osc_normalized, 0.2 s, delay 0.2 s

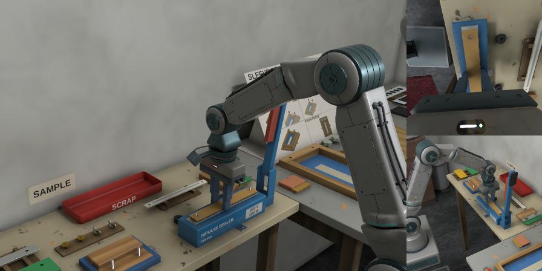R 537 43 71, 0 -1 -100, 99 12 0, 29. Camera -312 742 727, 73 -55 -40, -59 -81 3

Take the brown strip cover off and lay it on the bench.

[0.000, 0.001, 0.056, 0.000, 0.000, 0.000, 1.00]
